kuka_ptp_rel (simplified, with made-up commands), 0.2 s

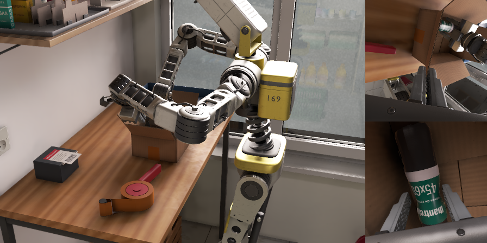R joints 103 4 -126 98 -95 57 5, 419 -7 36, 21 -6 -98, -98 -1 -21, 52. L joints 131 85 -123 115 131 -76 27, 348 261 242, 0 -64 -77, 0 -77 64, 4. Torso joints 479. Base. Camera -228 1520 873, 29 -86 -42, -95 -32 0

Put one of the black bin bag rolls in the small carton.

R: GRIP(51.6)
L: GRIP(6.9)
